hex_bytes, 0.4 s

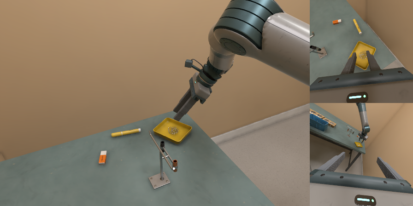R 661 316 849, -92 37 -13, -29 -40 87, 128. L 62 544 744, -55 83 3, 4 -1 100, 40. Camera 1493, -3 55 83, 100 5 0

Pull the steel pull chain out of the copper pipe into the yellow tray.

8008008008008008000008AC8056C9800800800AF5
